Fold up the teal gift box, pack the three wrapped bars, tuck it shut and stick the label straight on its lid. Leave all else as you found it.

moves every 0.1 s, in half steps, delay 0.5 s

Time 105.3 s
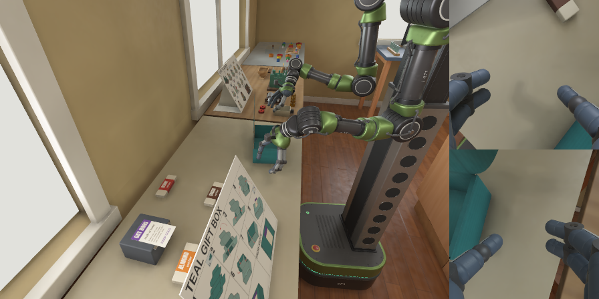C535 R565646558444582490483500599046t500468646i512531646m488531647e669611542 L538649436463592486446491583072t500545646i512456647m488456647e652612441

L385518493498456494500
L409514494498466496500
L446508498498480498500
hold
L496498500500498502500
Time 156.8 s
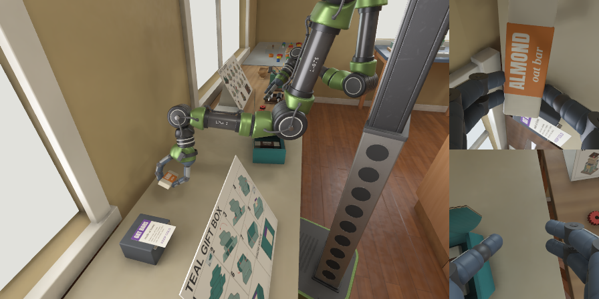C535 R556630561446582518532500595046t500468645i512531646m488531647e640594496 L452647414445580476583552481035t500526645i512474647m488473646e554594421

L620492557520444497500
L604492546516454495500
L582494534512466493500
L549496519
hold
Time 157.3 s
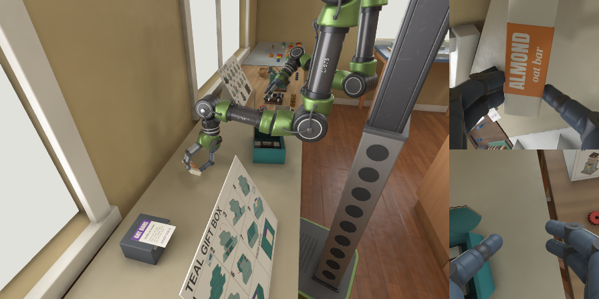C535 R556630561446582518532500595046t500468645i512531646m488531647e640594496 L475647432450578461574561527035t500526645i512474647m488473646e570595419

L507498500
hold
hold
hold
hold
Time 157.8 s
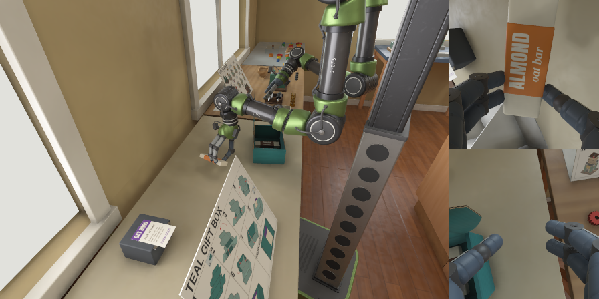C535 R556630561446582518532500595046t500468645i512531646m488531647e640594497 L495646441466583456563555555035t500526645i512474647m488473646e579595414

L499500498
hold
hold
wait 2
B498498503
B494490512
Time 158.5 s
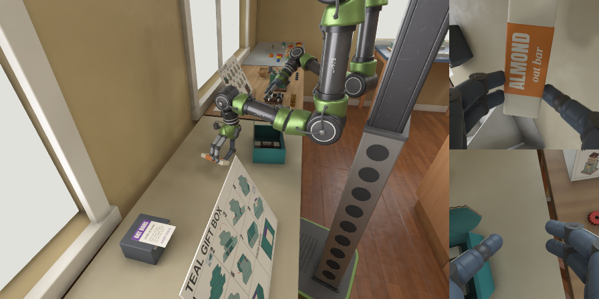C535 R556630561446582518532500595046t500468645i512531646m488531647e640594497 L496646441467583456563555556035t500526645i512474647m488473646e579595414

B487480525
B480469537
L514492504499498503500 B475460548
B471453557
L506496504 B469449563
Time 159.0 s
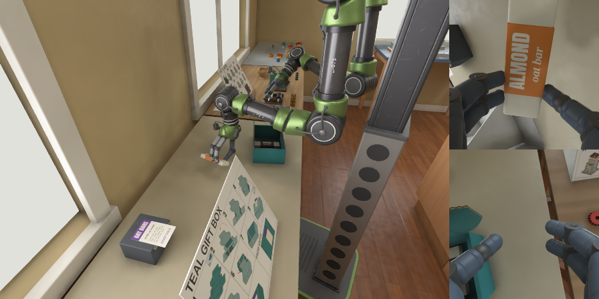C535 R556630560446582518531500595046t500468645i512531646m488531647e641594497 L496646441467583456562554556035t500526645i512474647m488473646e579595414

B468446565
B468445566
B469448564
B471452558
B475459550
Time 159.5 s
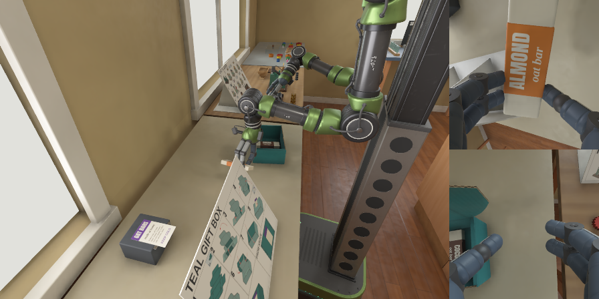C535 R561629559443582508514500599046t500468645i512531646m488531647e653594509 L523646431475583450551555566035t500526645i512474647m488473646e605595418

B479467540
B485478529
B492488516
hold
hold
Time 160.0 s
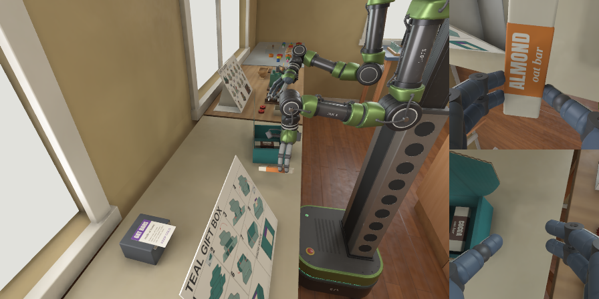C535 R566630560443582495491500600046t500468645i512531646m488531647e667594532 L559646426487583446534555576035t500526645i512474647m488473646e642595432

Lt500484495i500516495
hold
hold
hold
L502498526504498502500
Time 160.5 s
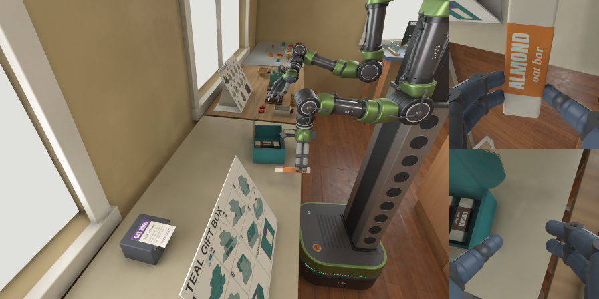C535 R567629560443582491484500599046t500468645i512531646m488531647e672594542 L570646426491583445528555579035t500526645i512474647m488473646e656595440

L495500548512496501500
L490502581520494501500
L489502605524492500500
L489500623528490502500
L489500631530490502500
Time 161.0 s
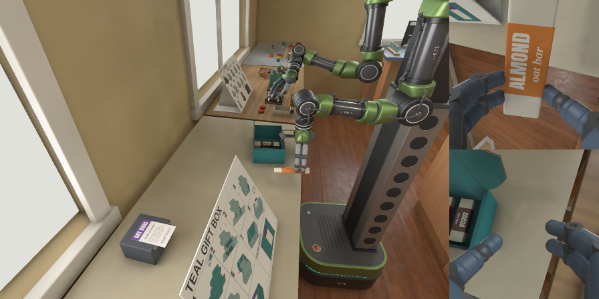C535 R567630559443582491484500599046t500468645i512531646m488531647e671594542 L570646426491583445528555579035t500526645i512474646m488474646e656595440

L490500635532490502500
L490500635532490502500
L488502635532488502500
L487502633532488502500
L487502631532488504500
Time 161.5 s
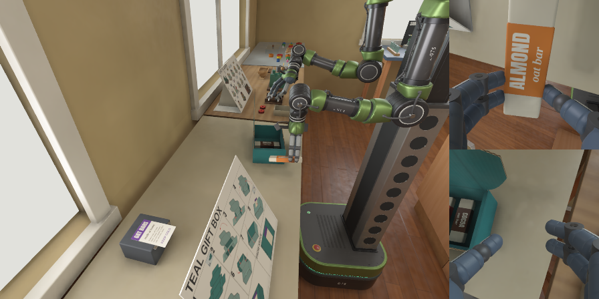C535 R567630559444582491484500599046t500468645i512531646m488531647e671594542 L567647446493590458523543587035t500526645i512474646m488474646e652595439

L491502625532490504500
L493500605526492502500
L496500581520494503500
L495498548514496501500
L500500522
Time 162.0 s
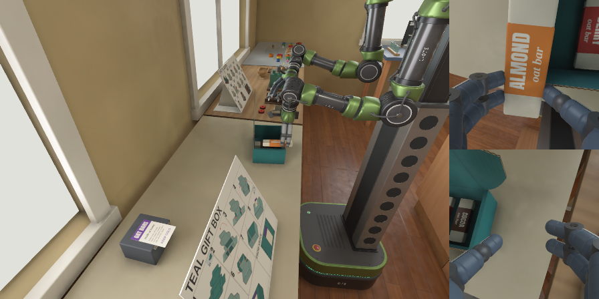C535 R567630559444582491484500599046t500468645i512531646m488531647e671594542 L564648476495597478515522596035t500526645i512474646m488474646e646595440

L500498506
hold
hold
hold
hold
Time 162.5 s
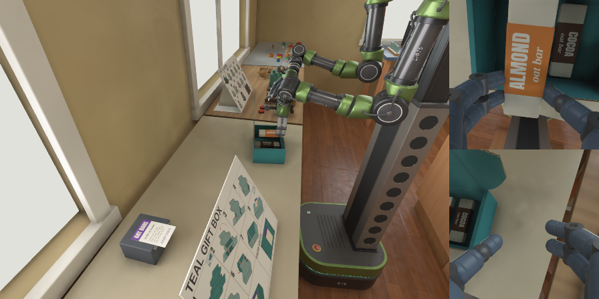C535 R567630560444582491484500599046t500468645i512531646m488531647e671594542 L562648495494600493510507599035t500526645i512474646m488474646e641595442

L494518500
L486538499500498502500
L486562499
L490574499
L494576498
L496568498
L498554500
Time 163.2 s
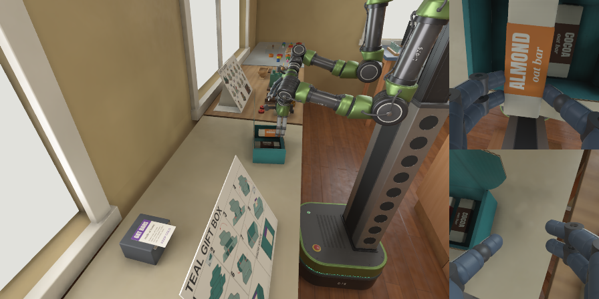C535 R567630559444582491484500599046t500468645i512531646m488531647e671594542 L562649496494600494510506599035t500526645i512474646m488474646e641595442

L498540500
L500522500
hold
hold
hold
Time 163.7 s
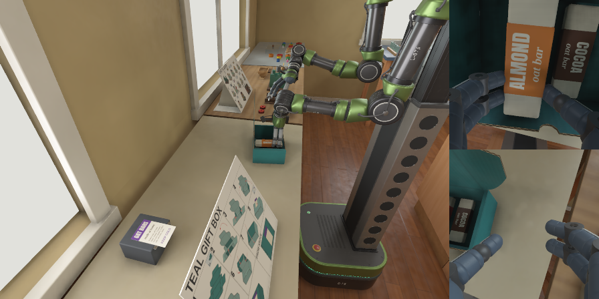C535 R567630559444582491484500599046t500468645i512531646m488531647e671594542 L559664495494600494509506599035t500526645i512474646m488474646e638595444

Lt500488497i500512497m500512497
Lt500496499i500504499m500504499
Lt500501500i500499500m500499500
Lt500502500i500498500m500498500
Lt500503500i500497500m500497500
Lt500503500i500496500m500496500
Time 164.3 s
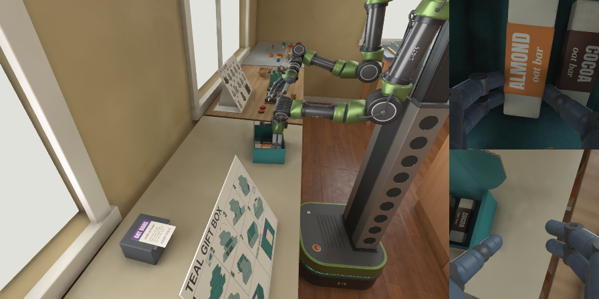C535 R567630559444582491484500599046t500468645i512531646m488531647e671594542 L559669496494600494509506599035t500526645i512474646m488474646e637595444

L502500498t500505500i500495500m500495500
hold
Lt500504500i500497500m500497500
hold
hold
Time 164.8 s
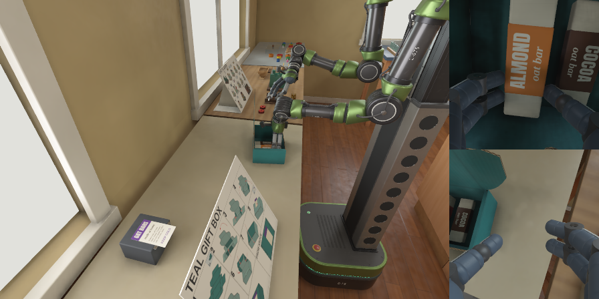C535 R567630559444582491484500599046t500468645i512531646m488531647e671594542 L559669496493600494509506599040t500529645i512471647m488471646e637595444

hold
hold
L502496500
hold
L502496500
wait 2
R483494487502494498500 L504476500t500497500i500502500m500502500
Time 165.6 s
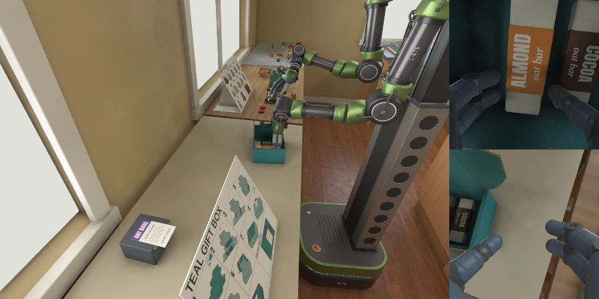C535 R567630559444582491484500599046t500468645i512531646m488531647e671594542 L559669495493600494509506599051t500535645i512466647m488466646e637595444

R460490475504486496500 L506452500t500487497i500510498m500510498
R433484459506476494500 L508424499t500495500i500504500m500504500
R412482448507468491500 L508408495t500485497i500513498m500512498
R402478441507464489500 L501398484502506504500t500505502i500497501m500497501
R400478441507464489500 L490398467505516508500
R414480448505468492500 L472406438511532517500
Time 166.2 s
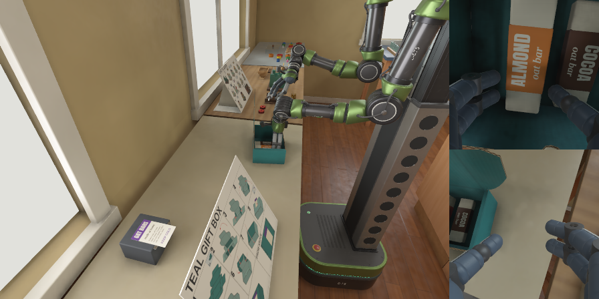C535 R567630559444582491484500599046t500468645i512531646m488531647e671594542 L559669496493600494509506599051t500535645i512466647m488466646e637595444

R435482459506476494500 L458416415516544525500
R464488472504484498500 L443424404518550531500
L433426407516554533500
R498496496500498500500 L420430419515552535500
L413436434513550535500
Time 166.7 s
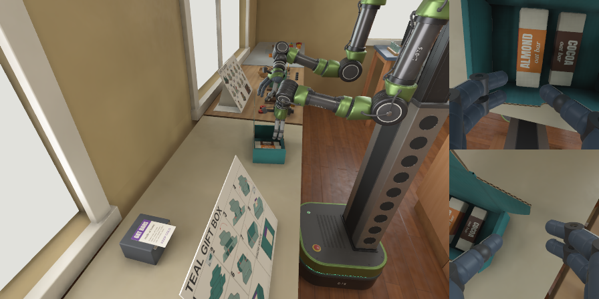C535 R548626548452586483461496592046t500468645i512531646m488531647e649595552 L559649493491600496512505599039t500528645i512472646m488472646e641595442

L416450452508540529500
L431462467506530524500
L459476481503518514500
hold
hold
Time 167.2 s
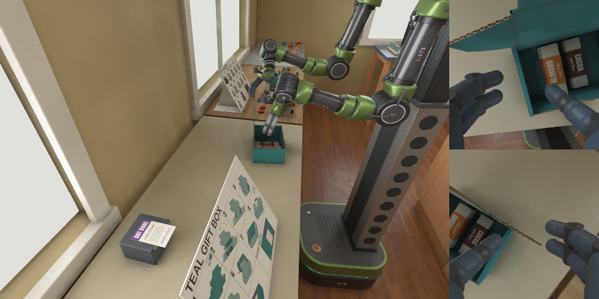C535 R539624543457588480451495587046t500468645i512531646m488531647e638594554 L546632475471595515546500589045t500532646i512470647m488470646e638595441

hold
hold
hold
R498514496 L493514509
R493528492500502500500 L487528517500502502500
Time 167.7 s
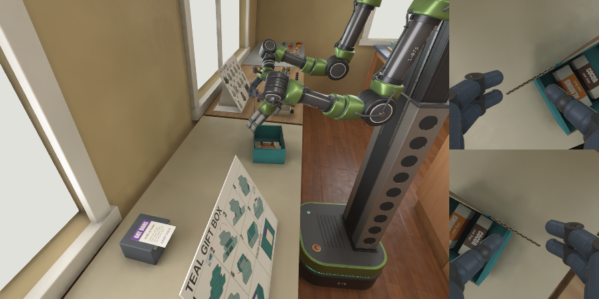C535 R539624543457588480451496587046t500468645i512531646m488531647e637594554 L532624469462588527564504577045t500532646i512470647m488470646e627594440

R491538489 L487538521
R491538487 L491540521500502500500
R497532484 L499532518
R503524482500504500500 L507524518500498500500
R509514485498518500500 L513514513502482500500
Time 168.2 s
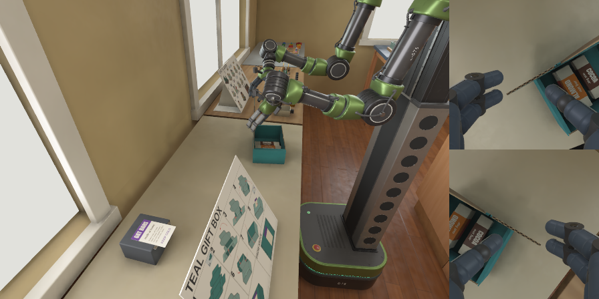C535 R539625543457588480451496587046t500468645i512531646m488531647e637594554 L532624469461588527564504577045t500532646i512470647m488470646e627594440

R513506487496536500500 L515506509504464498500
R515500491492548499500 L517500507506452498500
R515498489490554499500 L517498507508448495500
R515496489488554499500 L517496509512446497500
R513496487488554499500 L517496509512446497500
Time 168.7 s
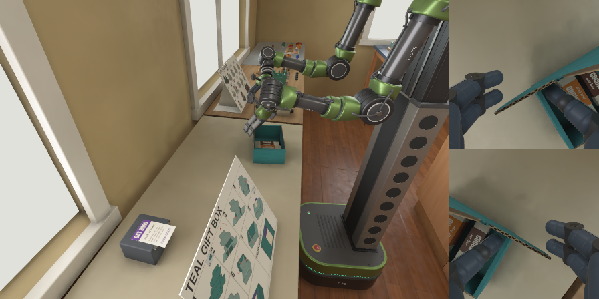C535 R537632540457588481452496588046t500468645i512531646m488531647e638594553 L530632473461588527565505576045t500532646i512470647m488470646e626594441

R515498483486554501500 L519498513514446497500
R517498479486554501500m500497500 L521498517514446499500
R518498477486550503500 L524498520514448501500m500503500
R518496475488546505500t500499500 L524496522514454501500t500501500m500504500
R516496471488540505500m500495499 L522496525512460501500m500505500
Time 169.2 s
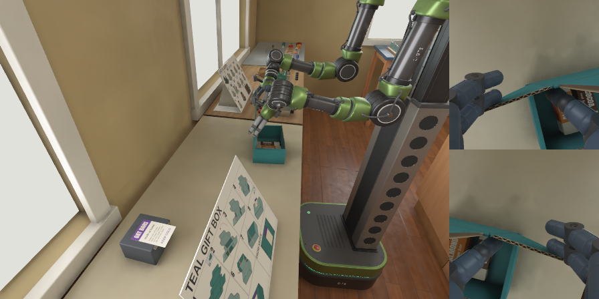C535 R540633538454588491483501599047t500468645i512531646m488532647e648595551 L533633475457588518537500593046t500532646i512470647m488468647e636595441

R512496471490532505500m500494499 L518496525512468503500m500506499
R509496479492520505500m500493499 L511498519508480503500m500507499
Rm500493499 L507498510504490502500m500508499
Rm500493499 Lm500508499
Rm500493499 Lm500508498
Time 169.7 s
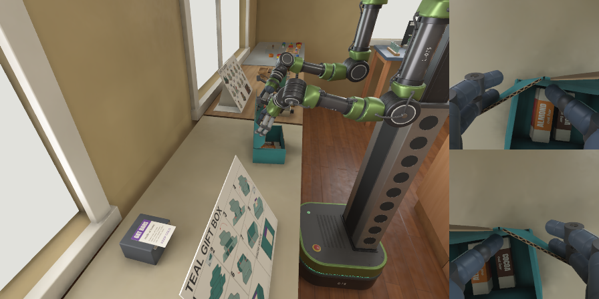C535 R543633534452588501522510597047t500468645i512531646m488534647e659595550 L537632478453588508499490599047t500532646i512470647m488465647e648595440

Lm500508498
hold
Rt500501500i500499500 Lt500499500i500501500m500505499
R506500496500496500500t500505500i500495500m500498499 L506498504500504502500t500495500i500505500m500501500
R511500489498490502500m500499500 L513500509502510502500m500499500
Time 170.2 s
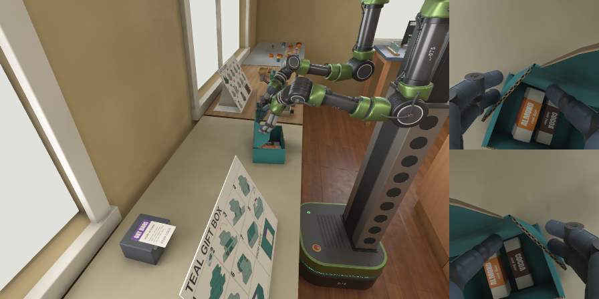C535 R544632530450587504535516592047t500468645i512531646m488532647e664595551 L539632481451587506484485598047t500532645i512470647m488467647e652595438

R515500485498484504500t500505500i500495500m500499500 L517500513504516504500t500495500i500505500
R517500483496482504500t500505500i500495500m500499500 L519500513504520504500t500495500i500505500
R515500483496480504500t500505500i500495500m500499499 L519500513504522504500t500495500i500505500m500501500
R515500483496478504500t500505500i500495500 L519500513504522504500t500495500i500501500m500501500
R513502485496476504500t500505500i500501500m500499499 L517500513504524504500t500495500i500501500
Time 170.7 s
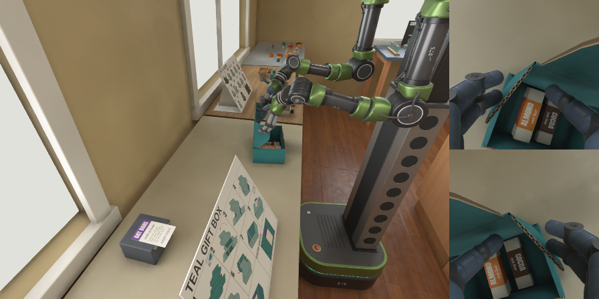C535 R544632530450587504535516592045t500469645i512530646m488531647e664595551 L539632481451587506485485598044t500531646i512471647m488469646e652595438

R513502485498476504500t500505500i500499500 L517502513502524502500t500495500i500502499
R511502489498480502500t500505500 L513502509502520502500t500495500i500503499
Rt500505500i500498499 Lt500495500i500503499
Rt500505500 Lt500495500i500502499
Rt500505500i500497499 Lt500495500i500502499
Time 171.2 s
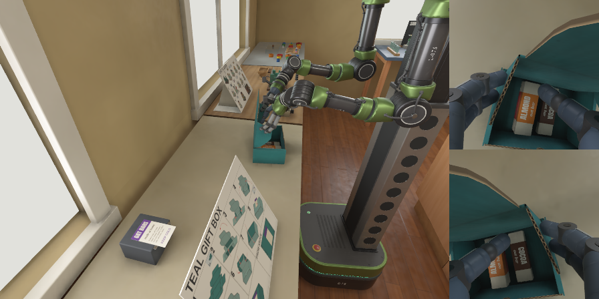C535 R547633527448585495521518596036t500477645i512525647m488534647e666595551 L542632484450585515499482598036t500523645i512474647m488466647e654595438

Rt500505500i500498499 L502500502t500495500i500502499
Rt500505500i500499499 Lt500495500i500501500
Rt500505500 Lt500495500i500501500
Rt500505500i500499500 Lt500495500i500501500
Rt500503500i500500501m500500501 Lt500499500
